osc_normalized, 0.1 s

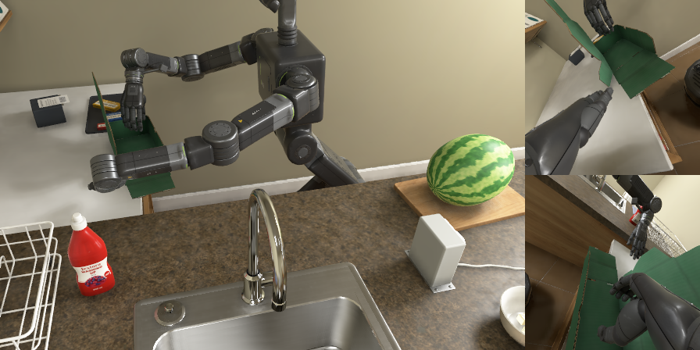R 529 -56 957, 0 -2 -100, 22 97 -2, 60, tips 15 9 124, 21 84 125, 4 84 125, -12 85 122, -27 87 109. L 620 319 891, 0 2 -100, -22 97 2, 30, tips 56 -104 75, 27 -143 97, 4 -153 102, -18 -145 97, -40 -123 85. Base. Camera 459 1394 1740, -21 -78 -59, -97 24 2

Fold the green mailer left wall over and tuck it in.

[0.000, -0.004, 0.000, 0.000, 0.000, 0.000, -0.25, 0.000, 0.000, 0.000, 0.000, 0.000, 0.000, 0.000, 0.000, 0.000, 0.000, 0.000, 0.000, 0.000, 0.000, 0.000, 0.001, -0.003, 0.001, 0.000, 0.000, 0.000, 0.38, 0.000, 0.000, 0.000, 0.000, 0.000, 0.000, 0.000, 0.000, 0.000, 0.000, 0.000, 0.000, 0.000, 0.000, 0.000, 0.028, -0.007, 0.000]
